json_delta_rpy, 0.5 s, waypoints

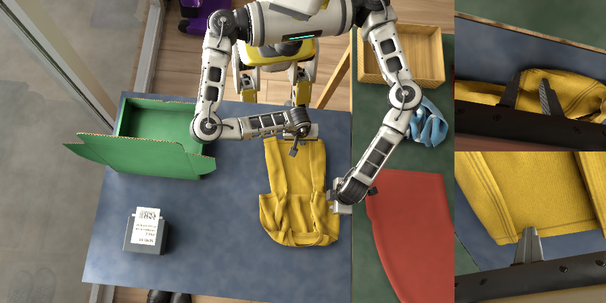R 335 15 19, 6 24 -97, -26 -94 -24, 0. L 561 71 19, 0 0 -100, 97 -26 0, 32. Base. Camera 693 -311 1220, -29 4 -96, 16 99 0

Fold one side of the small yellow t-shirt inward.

{"left": {"position": {"x": -0.2, "y": -0.1, "z": -3.9}, "grip": 0.26}, "base": {"forward": 0.1, "left": 0.0, "turn_left": 0.0}}
